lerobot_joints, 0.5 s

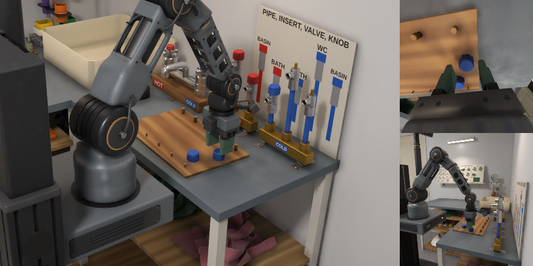R joints -8 29 119 1 31 8, 449 57 813, 1 1 -100, 0 -100 -1, 47. Torso joints 450. Base. Camera -546 -1057 1667, 56 67 -48, 79 -62 5
{"j1.pos": -8.2, "j2.pos": 29.5, "j3.pos": 119.0, "j4.pos": 0.6, "j5.pos": 31.1, "j6.pos": 7.9, "grip.pos": 50, "t1.pos": 450.4, "forward.pos": 0.0, "left.pos": 0.0, "turn_left.pos": 0.0}

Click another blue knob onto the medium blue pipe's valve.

{"j1.pos": -8.2, "j2.pos": 32.2, "j3.pos": 118.8, "j4.pos": 0.6, "j5.pos": 28.6, "j6.pos": 7.8, "grip.pos": 50, "t1.pos": 450.4, "forward.pos": 0.0, "left.pos": 0.0, "turn_left.pos": 0.0}
